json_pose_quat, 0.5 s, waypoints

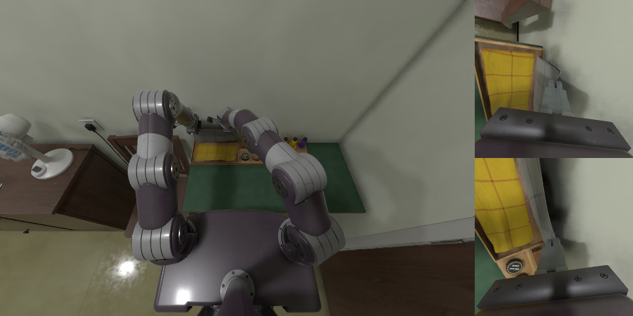R 629 48 164, 47 -1 -88, 88 1 47, 2. L 633 228 162, 46 0 -89, 89 0 46, 2. Base. Head 0 58. Camera 13 1 847, 53 0 -85, 0 -100 0
{"right": {"position": [0.629, 0.048, 0.164], "rotation": [0.172, 0.685, 0.688, 0.168], "gripper": 0.002}, "left": {"position": [0.633, 0.228, 0.162], "rotation": [0.168, 0.687, 0.686, 0.169], "gripper": 0.002}, "base": [0.000, 0.000, 0.000], "head": [0.002, 1.010]}

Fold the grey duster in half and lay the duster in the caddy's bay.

{"right": {"position": [0.629, 0.047, 0.164], "gripper": 0.003}, "left": {"position": [0.633, 0.227, 0.162], "gripper": 0.003}}
